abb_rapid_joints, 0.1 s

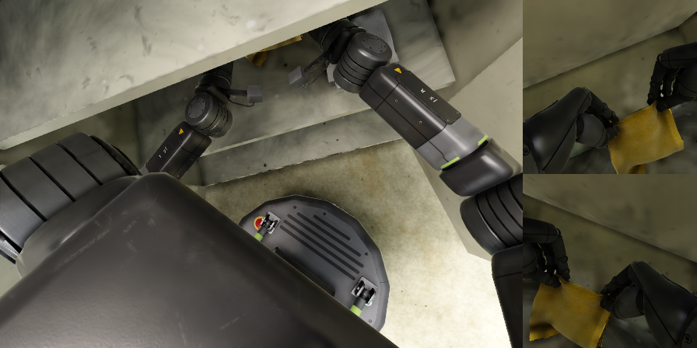R joints 73 -7 -77 70 -12 -10 68, 556 324 552, 19 72 -66, 47 53 71, 3, tips 16 37 125, 24 54 127, 3 55 127, -12 47 122, -28 49 109. L joints -9 27 8 132 -50 -40 92, 482 395 551, 72 19 -67, -52 -48 -71, 3, tips 16 -35 125, 22 -52 126, 3 -52 127, -12 -46 120, -27 -49 109. Torso joints 20. Camera 268 42 1001, -7 30 -95, 53 -80 -29
T_ROB_R: MoveAbsJ [73.4,-7.1,-76.5,70.3,-11.8,-9.7,68.0], vmax, fine, tool0;
T_ROB_R: g_MoveTo 2.7;
T_ROB_R: Set_thumb [16.3,36.7,125.1];
T_ROB_R: Set_index [24.1,53.9,126.8];
T_ROB_R: Set_middle [3.4,54.9,126.6];
T_ROB_R: Set_ring [-12.5,47.2,121.9];
T_ROB_R: Set_little [-27.9,48.8,108.7];
T_ROB_L: MoveAbsJ [-9.5,27.3,8.0,132.1,-50.4,-39.9,91.8], vmax, fine, tool0;
T_ROB_L: g_MoveTo 2.5;
T_ROB_L: Set_thumb [16.4,-34.7,124.5];
T_ROB_L: Set_index [22.4,-52.3,126.3];
T_ROB_L: Set_middle [3.0,-52.2,127.4];
T_ROB_L: Set_ring [-11.8,-45.7,120.4];
T_ROB_L: Set_little [-27.3,-49.1,109.3];
Set_torso [19.9];

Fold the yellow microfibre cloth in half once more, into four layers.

T_ROB_R: MoveAbsJ [69.4,-1.9,-76.7,79.0,-13.7,-12.4,67.4], vmax, fine, tool0;
T_ROB_R: g_MoveTo 0.0;
T_ROB_R: Set_thumb [18.8,68.7,110.5];
T_ROB_R: Set_index [18.8,33.3,117.8];
T_ROB_R: Set_middle [4.4,45.3,121.7];
T_ROB_R: Set_ring [-12.2,46.4,121.4];
T_ROB_R: Set_little [-27.8,48.7,108.7];
T_ROB_L: MoveAbsJ [-13.4,21.6,5.7,134.2,-58.5,-37.9,93.9], vmax, fine, tool0;
T_ROB_L: g_MoveTo 0.0;
T_ROB_L: Set_thumb [18.1,-65.2,111.8];
T_ROB_L: Set_index [19.0,-32.0,117.2];
T_ROB_L: Set_middle [4.7,-40.1,121.0];
T_ROB_L: Set_ring [-11.7,-45.5,120.2];
T_ROB_L: Set_little [-27.6,-49.3,109.3];
